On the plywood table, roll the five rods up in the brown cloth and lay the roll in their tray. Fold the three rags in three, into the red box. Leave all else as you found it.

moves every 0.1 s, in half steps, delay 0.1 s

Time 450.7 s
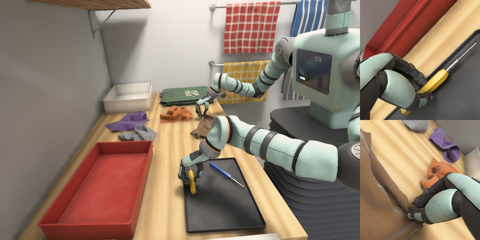C526 R526613501500600494400500498000t514532606i518544606m506544606e609594540 L505613378500600500600500505011t513472604i518449605m503448605e582563328

L503510499
hold
L502498501
hold
Lt501491497i499507498m501503499
Lt500497499i500502499m500501499
Lt500501500i500499500m500499500
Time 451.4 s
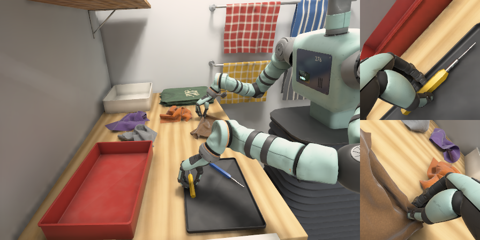C526 R526613501500600494400500498000t514532606i518544606m506544606e609594540 L505615378500600499600500505011t513472604i518449605m503448605e583564328

Lt500501500i500498500m500498500
Lt500501500i500498500m500497500
Lt500502500i500497500m500497500
Li500498500m500497501
hold
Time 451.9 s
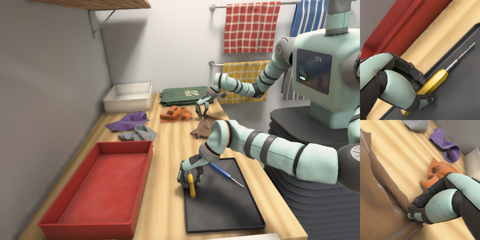C526 R526613501500600494400500498000t514532606i518544606m506544606e609594540 L505615378500600499600501505016t513475604i518446605m503447604e583564328

Lm499497501
Lm499497501
hold
hold
L501482498501500498500m500497500
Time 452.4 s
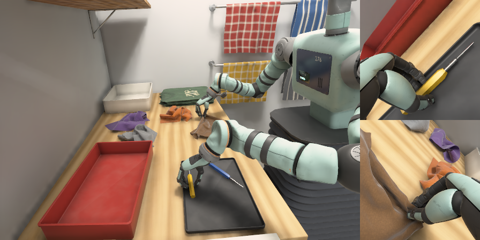C526 R526613501500600494400500498000t514532606i518544606m506544606e609594540 L505615378499600499600501505019t512476604i518445605m503445605e583564328

L501466498
L502458501i500499500m501500500
L502460501t500501500
L503476499
L502490501
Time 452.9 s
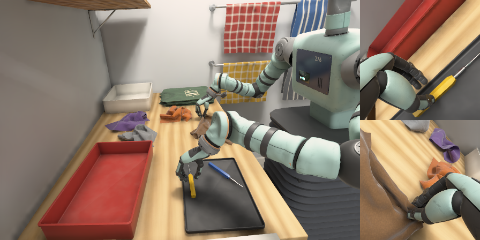C526 R526613501500600494400500498000t514532606i518544606m506544606e609594540 L505607378500600500600500505020t512476604i518444605m503443605e582561327

hold
hold
L511496520t500498500i500502500m500502500
L520496541t500496500i500504500m500504500
L527496560i500504500m500504500
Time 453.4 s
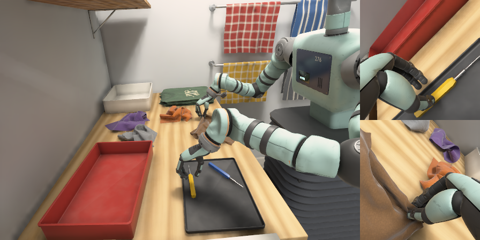C526 R526613501500600494400500498000t514532606i518544606m506544606e609594540 L506607380500600500600500505020t512477604i518444605m503444605e581561327

L532494573t500496500i500504500m500505500
L535494580t500496500i500504500m500505500
L536496581i500505500m500505500
L536496581i500502500m500501500
L536494581t500497499i500503499m500501499e473514549
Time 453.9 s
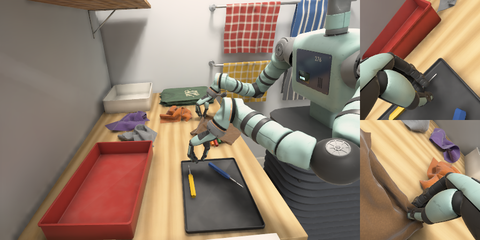C526 R526613501500600494400500498000t514532606i518544606m506544606e609594540 L514606400500600500600500505007t513471604i518451605m503451605e576566336

L536494581t500499500i500501500m500501500
L536496578500502500500t500498500i500502500m500501500
L536496578t501494498i500504498m500502499
L535496580t500500501i500499500m500501500
L532504580t500499500i500501500
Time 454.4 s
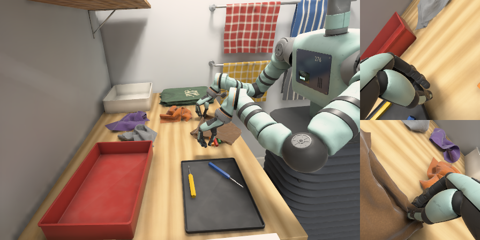C526 R526613501500600494400500498000t514532606i518544606m506544606e609594540 L524606423500600500600500504001t513468604i518455605m503453605e570571352

L525510576t500495499i500503500m500501500
L517512560t500501501i500499501m500500501e492506553
L512510540t500502501
L506504519
Li500499500
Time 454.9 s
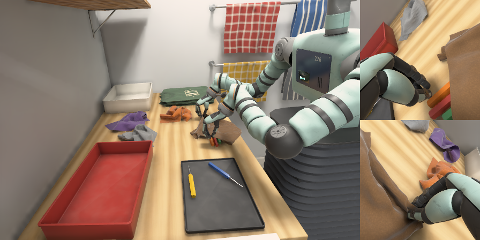C526 R526613501500600494400500498000t514532606i518544606m506544606e609594540 L529609441500600499600500504001t513467604i518454605m503453605e567574369

Lt500501500
hold
L504498498
L504502498
L502506497502502501500
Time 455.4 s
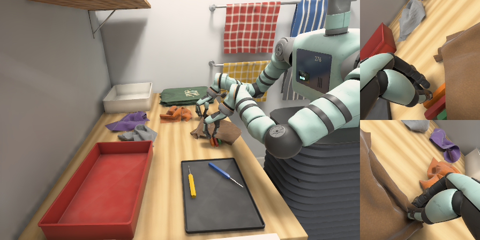C526 R526613501500600494400500498000t514532606i518544606m506544606e609594540 L530609442500600500600500504003t513468605i518453605m503453606e567574369

L502510497
L504512498
L504510498
L504506498
L502502497
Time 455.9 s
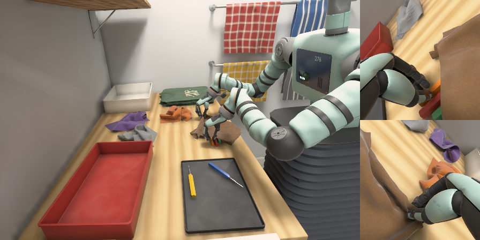C526 R526613501500600494400500498000t514532606i518544606m506544606e609594540 L530612442500600500600500503003t513469605i518453605m503453606e568575369

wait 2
Lm500500499
hold
L503498499
hold
L501498498
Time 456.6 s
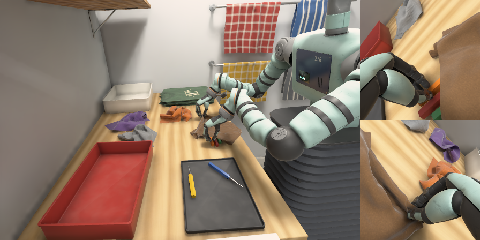C526 R526613501500600494400500498000t514532606i518544606m506544606e609594540 L530613441500600500600500503003t513468605i518453605m503453605e568576368

Lm500500501
hold
hold
L502498497
L500498493
L497498491m500500499
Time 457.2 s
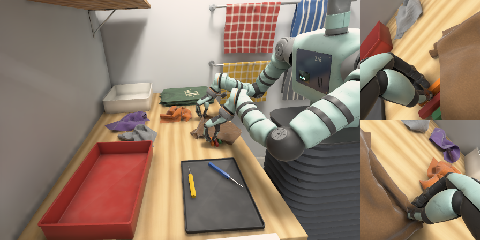C526 R526613501500600494400500498000t514532606i518544606m506544606e609594540 L530613441500600500600500503003t513469605i518453605m503453606e568576368

L495498487
L494498484
L495498482
L495498482
L496500485
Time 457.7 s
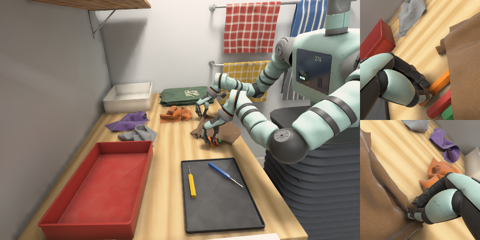C526 R526613501500600494400500498000t514532606i518544606m506544606e609594540 L528613437500600500600500503003t513469605i518453605m503453605e569575365

L495500487
L496498488t499500499
hold
hold
L501498498
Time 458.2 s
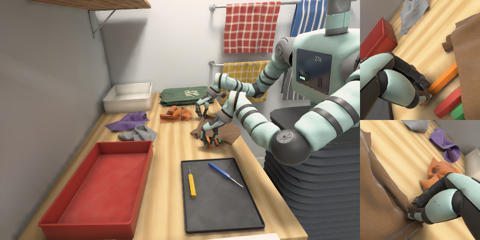C526 R526613501500600494400500498000t514532606i518544606m506544606e609594540 L527613435500600500600500503003t513469604i518453605m503453605e569575363

Lt500498500i500502499
Lt501494498i500505498m500502499
Lt500497499i500502499m500501499
L503496499t500501500i500499501m500499500
L503494499t500503500i500497501
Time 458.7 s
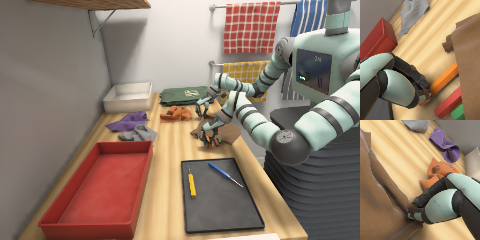C526 R526613501500600494400500498000t514532606i518544606m506544606e609594540 L527613435500600500600500503000t513467603i518455604m503453604e569575363

L501494498t500504501i500496501m500497501
Lt500504500i500496500m500496500
Lt500508501i500491500m500493500
Li500493500
Lm500496501
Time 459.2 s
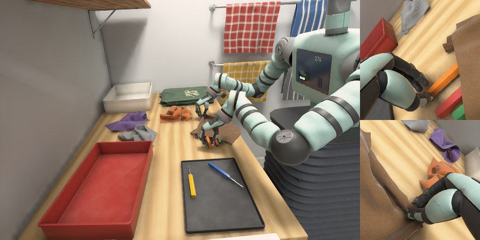C526 R526613501500600494400500498000t514532606i518544606m506544606e609594540 L527613435500600500600500503014t513474604i518447605m503447605e569574363

hold
L503496499m500499500
L502496504
L502496508
L502496511498500499500
L501498513
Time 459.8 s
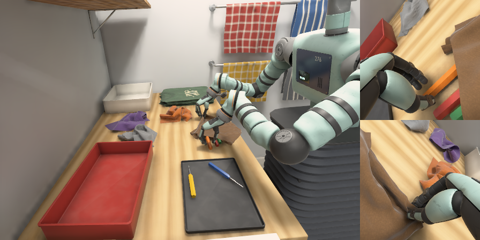C526 R526613501500600494400500498000t514532606i518544606m506544606e609594540 L527612436500600501600500503020t513477605i518444605m503444605e568574364

L501498513
L501498513
L500502510
L503506507
L503508502
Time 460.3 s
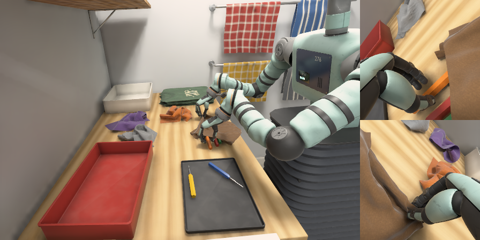C526 R526613501500600494400500498000t514532606i518544606m506544606e609594540 L526613440501600500600499503020t513477605i518444605m503444605e568575368

L503508499
L501506498
L501504498
hold
hold
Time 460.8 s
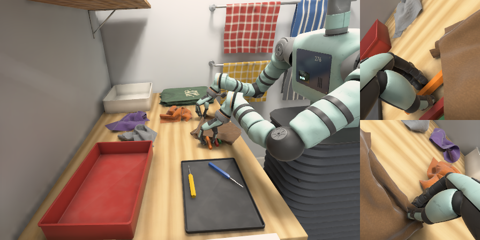C526 R526613501500600494400500498000t514532606i518544606m506544606e609594540 L526616440500600500600500503020t513477605i518444605m503444605e568576368

hold
Lt500495500i500506500m500504500
hold
Lt500495500i500506500m500505500
Lt500500499i500502500m500505500
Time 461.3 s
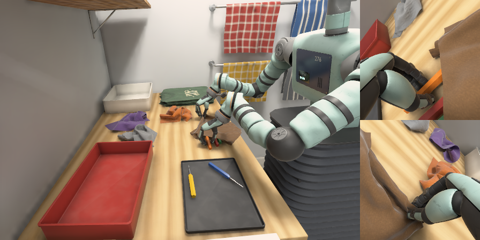C526 R526613501500600494400500498000t514532606i518544606m506544606e609594540 L526616440500600500600500503014t513474605i518448606m503447605e568576368

Lt500498499i500503499m501500500
Lt501492498i499506498m500500499
Lt501487496i499508497m500501498
Lt501484495i499509496m500504498
hold
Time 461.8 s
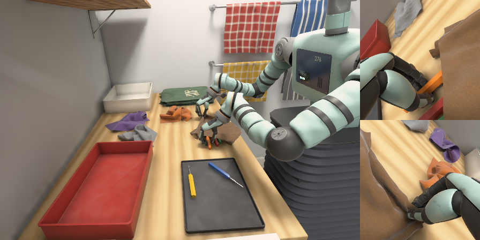C526 R526613501500600494400500498000t514532606i518544606m506544606e609594540 L526616440500600500600500503012t513473604i518450606m503448605e568576368

Lt502487496i500510497
hold
hold
hold
hold
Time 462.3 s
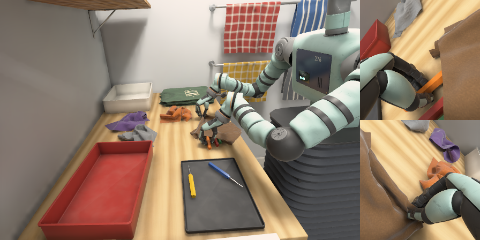C526 R526613501500600494400500498000t514532606i518544606m506544606e609594540 L526616440500600500600500503011t512473604i518450606m504448605e568576368

L502494490
L502492480
L502492472
L504492466
L503492463
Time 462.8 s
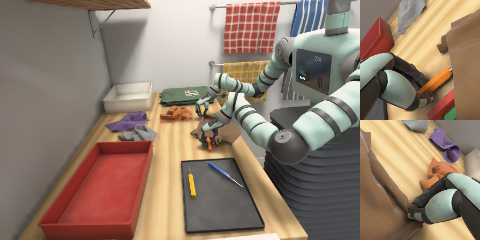C526 R526613501500600494400500498000t514532606i518544606m506544606e609594540 L527615436500600500600500503011t512473604i518450606m504448605e569576365

L502490462e502490465
L501490464502500501500e502488465
L502490465
L503488463
L503486463
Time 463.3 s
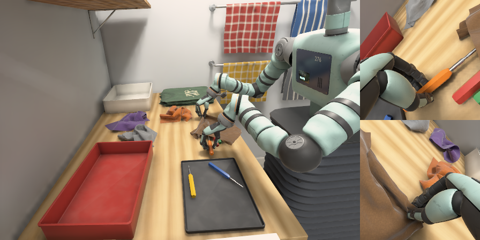C526 R526613501500600494400500498000t514532606i518544606m506544606e609594540 L527613426500600501600500503011t512473604i518450606m504448605e571574355

L502486465
L502488465
L502488465
L501486467
L501488474
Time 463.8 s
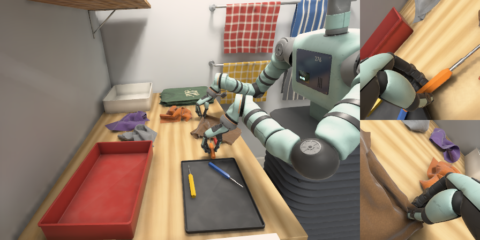C526 R526613501500600494400500498000t514532606i518544606m506544606e609594540 L527610415500600501600500503011t512473604i518450606m504448605e574571344

L503492482
L501494491
Lt503486496
hold
hold
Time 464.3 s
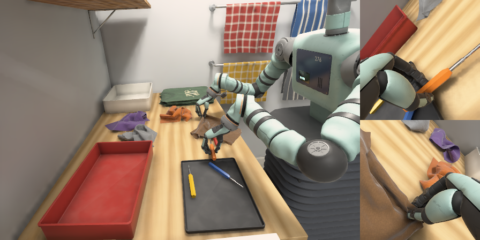C526 R526613501500600494400500498000t514532606i518544606m506544606e609594540 L527609413500600501600500503011t513473604i518450606m504448605e575570342

L500496483
L495494465
L493492451
L489492439498498499500e518474456
L487492435e519472455
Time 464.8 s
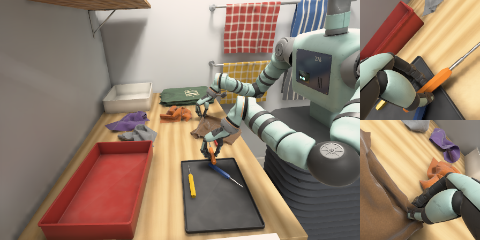C526 R526613501500600494400500498000t514532606i518544606m506544606e609594540 L525608405500600500600500503011t513473604i518450606m504448605e577568337

L487490435e522476457
L488492436499498502500e526476459
L488492436
L487494435
L487498435
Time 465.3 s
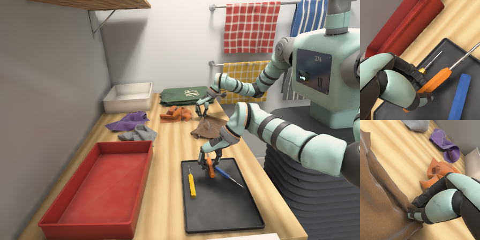C526 R526613501500600494400500498000t514532606i518544606m506544606e609594540 L521607386500600500600500505011t513473604i518450606m504448605e584561325

L487502435
L488504436
L487504435
L488506436
L487512438
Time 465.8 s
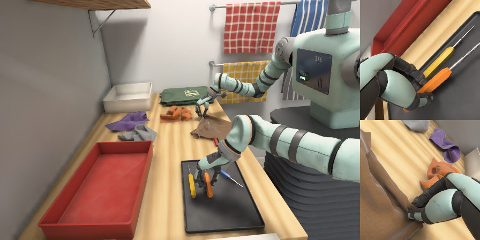C526 R526613501500600494400500498000t514532606i518544606m506544606e609594540 L517608368500600500600500505011t513473604i518450606m504448605e592555317

L489518446
L493522468
L499524487
L503514499
hold
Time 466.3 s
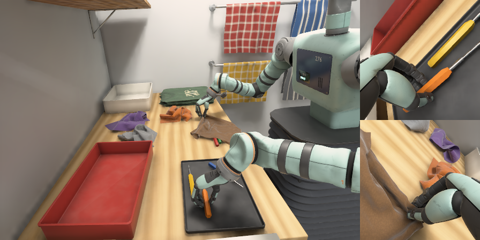C526 R526613501500600494400500498000t514532606i518544606m506544606e609594540 L515615358500600500600500505011t513473604i518450606m504448605e596555314

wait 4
L502496501
hold
hold
L502496501t501493498i499505498m500502499
Lt499500500i500501500m500501500
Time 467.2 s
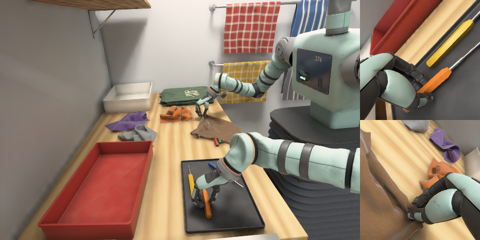C526 R526613501500600494400500498000t514532606i518544606m506544606e609594540 L515615359500600499600500505011t513473604i518450606m504448605e596556315

Lt500501500i500499500m500499500
Lt500501500i500498500m500498500
Lt500502500i500498500m500497500
Lt500502500i500497500m500497500
Lt500502500i500497500
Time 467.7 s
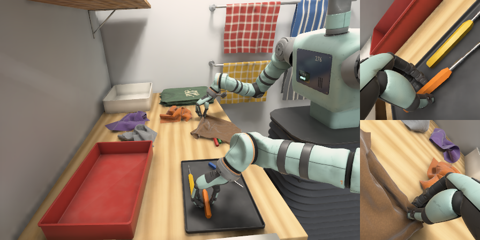C526 R526613501500600494400500498000t514532606i518544606m506544606e609594540 L515615359500600499600500505016t513475605i518447606m504446605e596556315

Li500497500
hold
hold
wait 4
L502480501
L502466501
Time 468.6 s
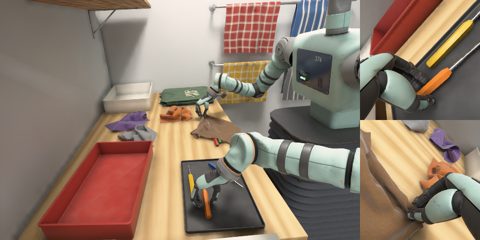C526 R526613501500600494400500498000t514532606i518544606m506544606e609594540 L515615359500600499600500505020t513477605i518444606m504444605e596556315

L502460501501500498500
L503464499
L503478499
L502490501
hold
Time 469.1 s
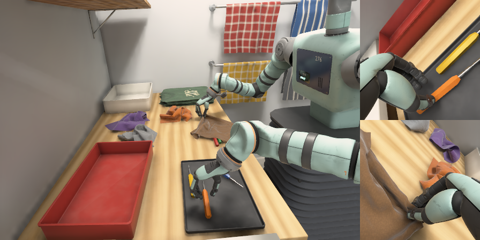C526 R526613501500600494400500498000t514532606i518544606m506544606e609594540 L515607359500600500600500505020t513477605i518444606m504444605e596551313

hold
L507496522t500496500i499505500m500502501
L513496545t500494500i499507500m500504501
L517496567t500494500i500508499m500505500
L522496584t500495499m500506499
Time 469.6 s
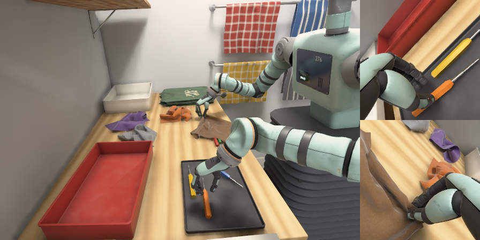C526 R526613501500600494400500498000t514532606i518544606m506544606e609594540 L516606364500600500600500505015t513474605i518447606m504446606e594553315

L522496591t500498499i500503499m500502499
L522494591t500494498i499505498m500502499e457524541
L523494589t500501500i499500500m500499500
L523496589t500497500i500502500m500501500
L522496591t501493498i500504499m500503499
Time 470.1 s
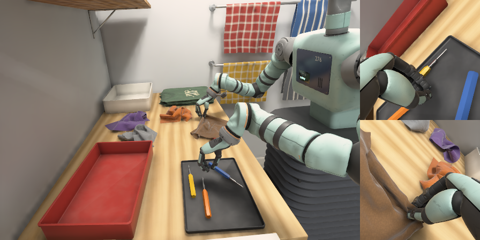C526 R526613501500600494400500498000t514532606i518544606m506544606e609594540 L522606388500600500600500505003t513468603i517455604m504451605e584560325

L522496591500502500500t501489496i500507497m500504498
L523496589t500502501i500498501m500501501
L523494589t500503501i500499501m500498501
L523496589t500502501m500498501
L522498588t500502501i500498500m500500501
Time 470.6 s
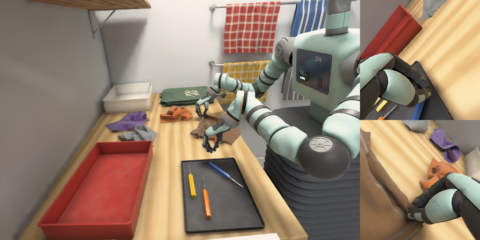C526 R526613501500600494400500498000t514532606i518544606m506544606e609594540 L527606413500600500600500504000t513466603i517454605m504452605e573568343

L525506588i500498500e476516576
L525512583m500501500e483516573
L522512564e492516558
L515508542e497510539
L508504520
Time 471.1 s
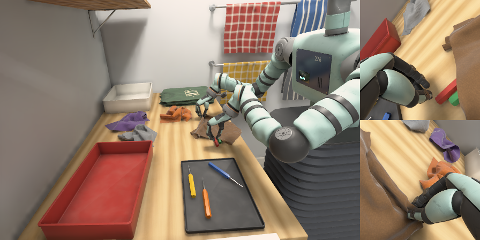C526 R526613501500600494400500498000t514532606i518544606m506544606e609594540 L533608436501600499600500504003t513468604i517453605m504453605e567573363

hold
hold
hold
hold
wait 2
L502496497
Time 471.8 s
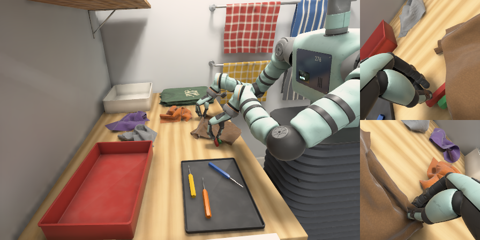C526 R526613501500600494400500498000t514532606i518544606m506544606e609594540 L534609439500600500600500504003t513468604i517453605m504453605e567573366

hold
hold
hold
L504502498
L504506498502502501500
L504510498
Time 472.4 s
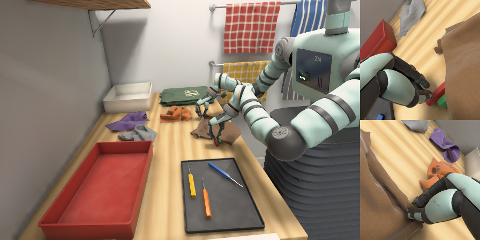C526 R526613501500600494400500498000t514532606i518544606m506544606e609594540 L534610439500600500600500504003t513468604i517453605m504453605e568574366

L506512499
L504510498
L503506499
hold
hold
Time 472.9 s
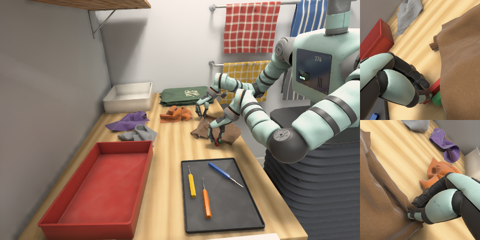C526 R526613501500600494400500498000t514532606i518544606m506544606e609594540 L534613439500600500600500503003t513468604i517453605m504453605e569575365

hold
hold
L502498497
Lt500501500
L503498499
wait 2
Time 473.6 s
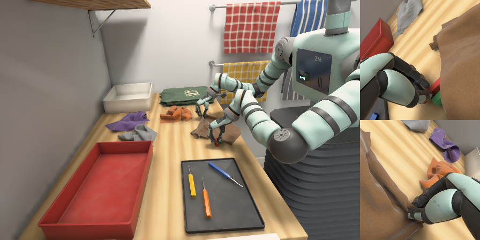C526 R526613501500600494400500498000t514532606i518544606m506544606e609594540 L535613439500600500600500503003t513469604i517453605m504453605e569575365

hold
L502498497
L500498493
L498498489
L497498483
L496498481t500499500
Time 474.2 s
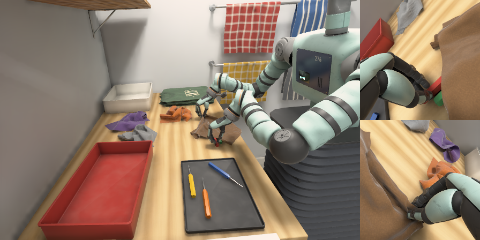C526 R526613501500600494400500498000t514532606i518544606m506544606e609594540 L534613438500600500600500503004t513469604i517453605m504452605e569575364

L496498481
L496498481499500502500
L496500481
L496500481
L495498479
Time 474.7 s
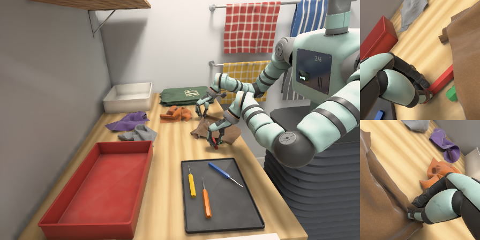C526 R526613501500600494400500498000t514532606i518544606m506544606e609594540 L533613433499600500600501503003t513469604i517453605m504452605e570574359

L496498481m500501500
L499500484
L500500490
hold
Li501500500
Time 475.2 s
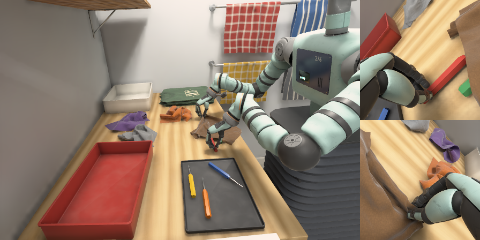C526 R526613501500600494400500498000t514532606i518544606m506544606e609594540 L531613429499600500600501503003t513469604i517453605m504453605e570573356

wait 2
L501496498t499504501i500496501m500496500
Lt499510501i500490501m500490500
L503496499t499512500
Lt500507499i499495499m500495500
L503494499t501502499
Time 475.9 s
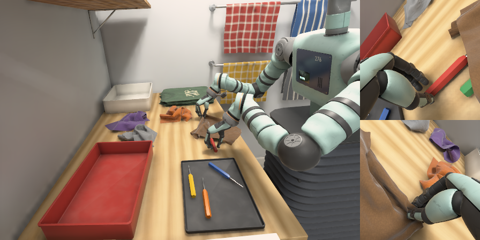C526 R526613501500600494400500498000t514532606i518544606m506544606e609594540 L531613428499600500600501503019t512476605i518445606m504445605e570573356

Lt501499500
hold
Lt500499500
hold
L502498504
L502498508500498500500
